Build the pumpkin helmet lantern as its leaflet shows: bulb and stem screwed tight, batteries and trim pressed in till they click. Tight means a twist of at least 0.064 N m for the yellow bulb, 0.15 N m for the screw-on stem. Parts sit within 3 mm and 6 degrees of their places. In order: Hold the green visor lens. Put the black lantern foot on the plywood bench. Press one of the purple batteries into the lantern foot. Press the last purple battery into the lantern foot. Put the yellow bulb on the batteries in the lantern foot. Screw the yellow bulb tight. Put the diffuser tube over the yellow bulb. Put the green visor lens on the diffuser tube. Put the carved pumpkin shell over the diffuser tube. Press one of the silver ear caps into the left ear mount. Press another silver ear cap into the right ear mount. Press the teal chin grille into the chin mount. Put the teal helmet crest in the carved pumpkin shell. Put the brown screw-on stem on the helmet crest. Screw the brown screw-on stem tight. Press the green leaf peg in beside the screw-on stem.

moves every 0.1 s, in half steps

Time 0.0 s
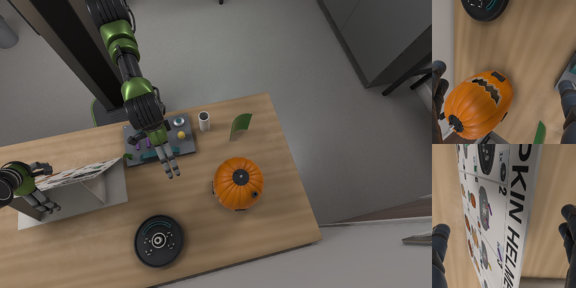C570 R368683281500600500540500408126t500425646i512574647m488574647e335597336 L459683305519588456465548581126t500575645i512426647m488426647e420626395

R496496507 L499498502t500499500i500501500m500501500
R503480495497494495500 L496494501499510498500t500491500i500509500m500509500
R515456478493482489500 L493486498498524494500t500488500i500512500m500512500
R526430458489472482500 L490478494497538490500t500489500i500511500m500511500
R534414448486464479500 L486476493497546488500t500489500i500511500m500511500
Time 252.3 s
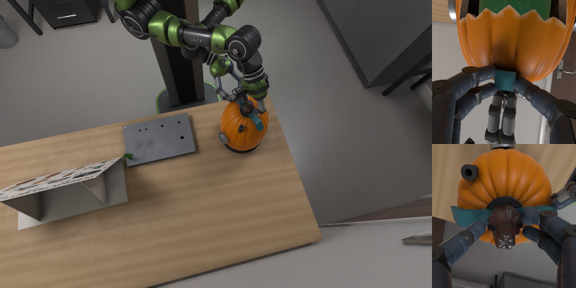C570 R526678350500600500440500580041t500471645i512529647m488528646e440636404 L514688366543534416589500546018t500519645i512482646m488485646e525643469

R497500503500602500500t500505500i500495500m500495500
R496502501498624501500t500499500i500495500m500499500
R496502501498636501500t500501500i500499500
R496502501498640501500t500506498i500497499m500497499
R498502501498642501500t500512497i500495498m500493498
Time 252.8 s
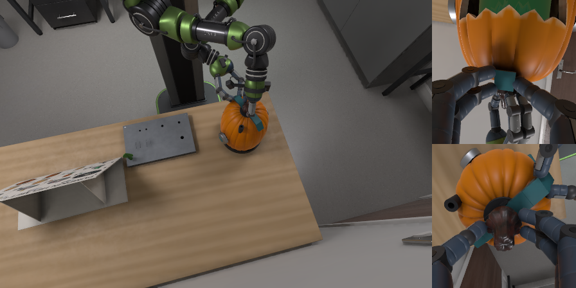C570 R525679350500600501511499599037t500471646i512525647m488526646e449631402 L514688366543534416589500546018t500519645i512482646m488485646e525643469

R498502501499644502500t500515496i500492498m500490498
R496500501499636502500i500492498m500491498
R496500501499602502500
R496500501499562502500
hold
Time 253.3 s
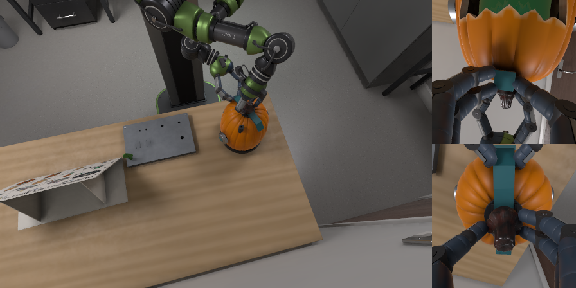C570 R525679350500600500577500563035t500473645i512525646m488525646e460621397 L514688366543534416589500546018t500519645i512482646m488485646e525643469

hold
hold
hold
R497496503t500510497i500493498m500493498
R497492503500498500500t500503499i500498499m500498499
R499492502500476500500t500499500i500501500m500501500
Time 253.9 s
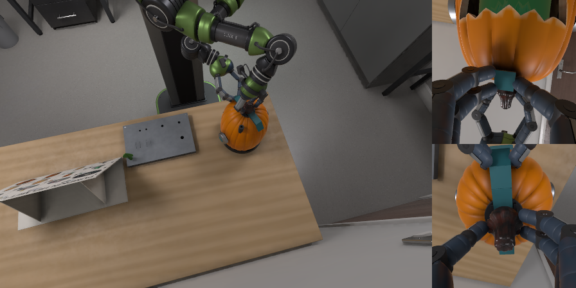C570 R525679350500600500580500560036t500473645i512525646m488526646e461621396 L514688366543534416589500546018t500519645i512482646m488485646e526643469

R499492502500448500500t500498500i500502500m500502500
R499494502500412500500t500497500i500503500m500503500
R499498502500388500500t500497500i500503500m500503500
R498500501500374500500
R498500499498368499500
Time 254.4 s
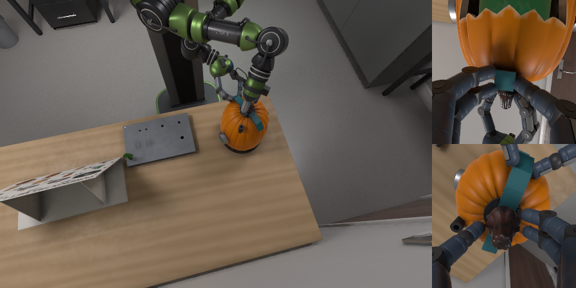C570 R526678350499600501540499592043t500469645i512529646m488529646e454627400 L514688366543534416589500546018t500519645i512482646m488485646e526643469

R498498499498364499500t500499500
R498498499498364499500
R498498501498362499500t500500499
R498498501498370499500t500501500i500501500m500501500
R498498499497404497500t500500501i500502500
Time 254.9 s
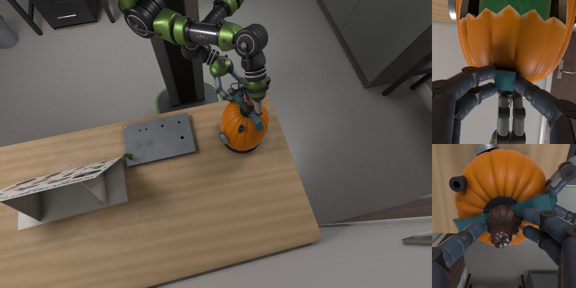C570 R526678350498600501454499589044t500468645i512529646m488530646e442635404 L514688366543534416589500546018t500519645i512482646m488485646e525643469

R499498498497442497500t500500501
hold
hold
R499498502
hold
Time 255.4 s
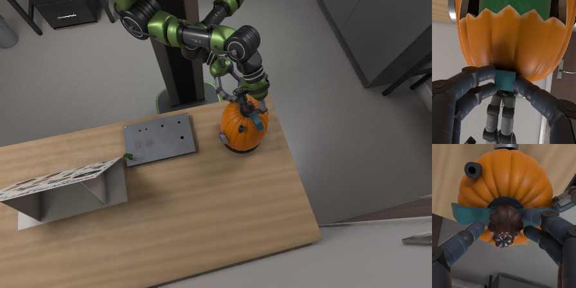C570 R526678350500600499433500575045t500468646i512531646m488530646e439636404 L514688366543534416589500546018t500519645i512482646m488485646e526643469

R497498503502502499500t500504500i500497500m500496500
R497498503502516499500t500505500i500496500
R496498501500536500500t500505500m500495500
R496500501500570500500t500505500i500496500m500496500
R496502501500602500500t500500499i500496501m500496501
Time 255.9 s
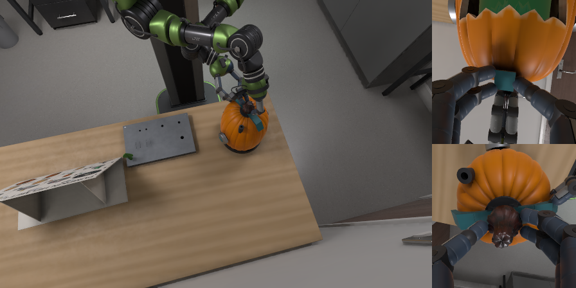C570 R526678350500600500450500587037t500473646i512527646m488526646e440636404 L514688366543534416589500546018t500519645i512482646m488485646e525643469

R496502501500626500500m500495500
R496502501498638501500t500504499i500499500m500499500
R498500501498644501500t500510498i500497499m500496498
R498500501498646501500t500515497i500494498m500493498
R498502501499646502500t500515496i500492497m500491497
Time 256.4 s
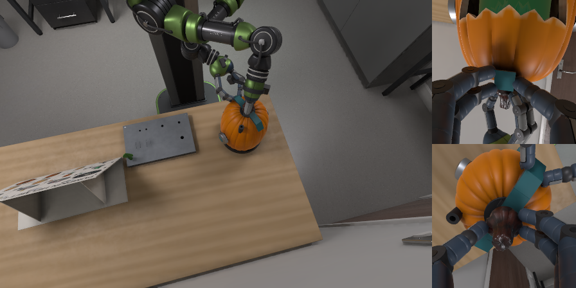C570 R525679350501600501537499593034t500474645i512525646m488525646e451629401 L514688366543534416589500546018t500519645i512482646m488485646e525643469

R497502503499638502500
R497500503499604502500
hold
R497500503501528502500m500490498
hold
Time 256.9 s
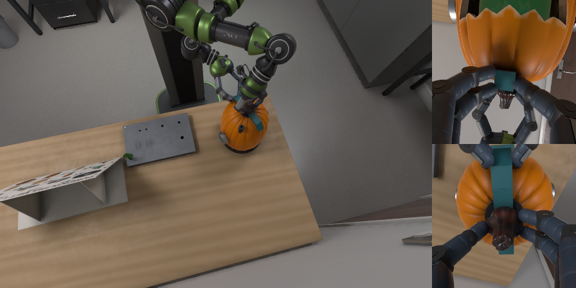C570 R525679350500600500580500560034t500474645i512525646m488525646e461621397 L514688366543534416589500546018t500519645i512482646m488485646e526643469

hold
hold
R499496502500502500500t500510498i500494499m500492498
R499492502500498500500t500503499i500498499m500497499
R499492502500476500500t500499500i500501500m500501500
R499494502500446500500t500498500i500502500m500502500
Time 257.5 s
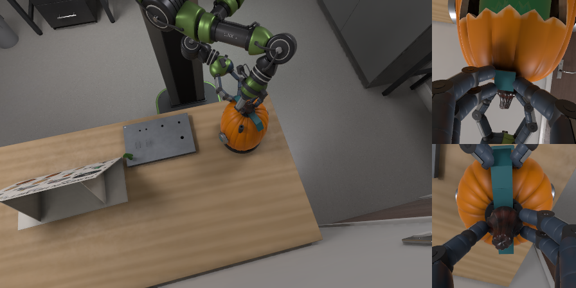C570 R525678350499600500577500564036t500473645i512526646m488526646e461621397 L514688366543534416589500546018t500519645i512482646m488485646e526643469

R499496502501414498500t500497500i500503500m500503500
R498496501499390498500t500497500i500503500m500504500
R498498501499374498500
R498498499498368501500
R498500499498366501500
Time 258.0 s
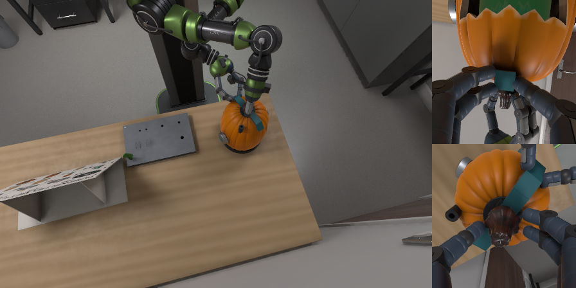C570 R526678350499600501515499599043t500469645i512529646m488530647e451629402 L514688366543534416589500546018t500519645i512482646m488485646e525643469

R498500499498364499500
R498500501498364499500i500501500
R498498501497370497500t500499500m500501500
R498498501497404497500
hold
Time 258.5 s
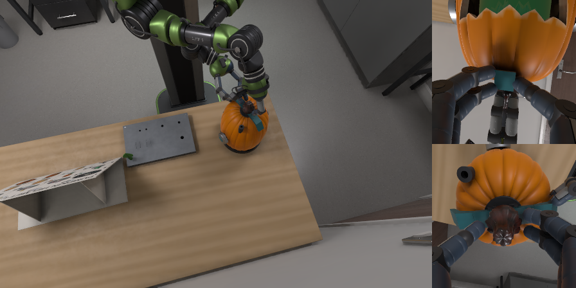C570 R526678350499600500440500580045t500468645i512530646m488531647e440636404 L514688366543534416589500546018t500519645i512482646m488485646e525643469

R498498499
hold
Ri500501500
R499498502500498500500
hold
hold
